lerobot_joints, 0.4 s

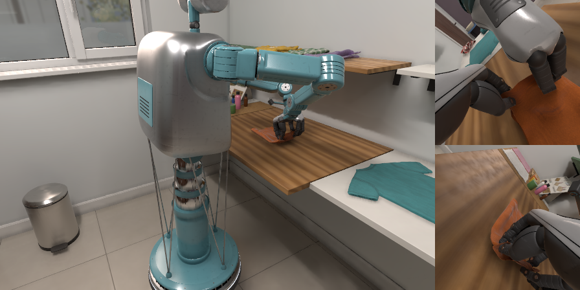R joints 92 36 -121 102 81 -20 -19, 445 -85 826, 14 -1 -99, 11 99 0, 0, tips 15 43 123, 21 55 125, 4 51 124. L joints 72 -4 -80 43 95 -54 -56, 525 -90 825, 0 0 -100, 0 100 0, 0, tips 17 -45 122, 22 -54 125, 4 -51 123. Torso joints 312. Base. Camera -394 -971 1328, 45 79 -41, 87 -50 -2
{"right_j1.pos": 92.2, "right_j2.pos": 36.0, "right_j3.pos": -121.4, "right_j4.pos": 102.4, "right_j5.pos": 81.2, "right_j6.pos": -20.0, "right_j7.pos": -18.6, "right_grip.pos": 0, "right_thumb_x.pos": 15.5, "right_thumb_y.pos": 42.7, "right_thumb_z.pos": 123.2, "right_index_x.pos": 21.4, "right_index_y.pos": 54.9, "right_index_z.pos": 125.3, "right_middle_x.pos": 4.1, "right_middle_y.pos": 50.9, "right_middle_z.pos": 124.4, "left_j1.pos": 71.6, "left_j2.pos": -3.6, "left_j3.pos": -80.4, "left_j4.pos": 42.7, "left_j5.pos": 95.2, "left_j6.pos": -54.4, "left_j7.pos": -56.1, "left_grip.pos": 0, "left_thumb_x.pos": 16.8, "left_thumb_y.pos": -45.4, "left_thumb_z.pos": 121.8, "left_index_x.pos": 22.0, "left_index_y.pos": -54.3, "left_index_z.pos": 124.7, "left_middle_x.pos": 4.3, "left_middle_y.pos": -51.4, "left_middle_z.pos": 123.4, "t1.pos": 312.2, "forward.pos": 0.0, "left.pos": 0.0, "turn_left.pos": 0.0}

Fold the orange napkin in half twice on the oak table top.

{"right_j1.pos": 93.1, "right_j2.pos": 34.9, "right_j3.pos": -120.6, "right_j4.pos": 102.9, "right_j5.pos": 79.8, "right_j6.pos": -21.7, "right_j7.pos": -15.6, "right_grip.pos": 0, "right_thumb_x.pos": 16.5, "right_thumb_y.pos": 57.6, "right_thumb_z.pos": 117.1, "right_index_x.pos": 20.3, "right_index_y.pos": 43.7, "right_index_z.pos": 121.1, "right_middle_x.pos": 4.9, "right_middle_y.pos": 47.2, "right_middle_z.pos": 122.2, "left_j1.pos": 71.9, "left_j2.pos": -0.9, "left_j3.pos": -80.1, "left_j4.pos": 46.5, "left_j5.pos": 95.2, "left_j6.pos": -54.8, "left_j7.pos": -54.7, "left_grip.pos": 0, "left_thumb_x.pos": 19.8, "left_thumb_y.pos": -74.6, "left_thumb_z.pos": 104.9, "left_index_x.pos": 19.0, "left_index_y.pos": -31.9, "left_index_z.pos": 113.2, "left_middle_x.pos": 4.9, "left_middle_y.pos": -43.9, "left_middle_z.pos": 119.2, "t1.pos": 312.2, "forward.pos": -0.2, "left.pos": 0.0, "turn_left.pos": 0.0}
